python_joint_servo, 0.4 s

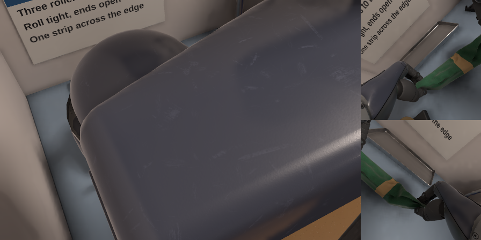R joints -17 6 -9 92 -16 -63 28, 476 -59 904, 3 0 -100, 100 4 3, 0, tips 16 38 125, 25 50 126, 6 48 125, -10 43 56, -22 42 51. L joints 1 4 -5 94 4 -59 -6, 492 154 904, 3 -1 -100, -98 17 -3, 0, tips 15 -37 125, 25 -50 126, 6 -48 125, -10 -43 56, -22 -42 51. Torso joints 729. Base. Camera -123 266 1643, 57 -25 -78, -44 -90 -3
right.servo_j([-0.297, 0.100, -0.164, 1.604, -0.282, -1.091, 0.481])
right.gripper.move(0.000)
right.move_thumb(0.016, 0.038, 0.125)
right.move_index(0.025, 0.050, 0.126)
right.move_middle(0.006, 0.048, 0.125)
right.move_ring(-0.010, 0.043, 0.056)
right.move_little(-0.022, 0.042, 0.051)
left.servo_j([0.016, 0.066, -0.091, 1.637, 0.076, -1.027, -0.110])
left.gripper.move(0.000)
left.move_thumb(0.015, -0.037, 0.125)
left.move_index(0.025, -0.050, 0.126)
left.move_middle(0.006, -0.048, 0.125)
left.move_ring(-0.010, -0.043, 0.056)
left.move_little(-0.022, -0.042, 0.051)
torso.move(0.729)
base.move(0.000, 0.000, 0.000)

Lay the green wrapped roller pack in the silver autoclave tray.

right.servo_j([-0.296, 0.126, -0.162, 1.687, -0.262, -1.196, 0.446])
right.move_thumb(0.017, 0.059, 0.117)
right.move_index(0.021, 0.040, 0.122)
right.move_middle(0.005, 0.039, 0.120)
right.move_ring(-0.010, 0.043, 0.055)
right.move_little(-0.021, 0.042, 0.051)
left.servo_j([0.018, 0.093, -0.087, 1.719, 0.079, -1.140, -0.108])
left.move_thumb(0.017, -0.058, 0.117)
left.move_index(0.021, -0.039, 0.121)
left.move_middle(0.005, -0.040, 0.120)
left.move_ring(-0.011, -0.042, 0.056)
left.move_little(-0.021, -0.042, 0.051)
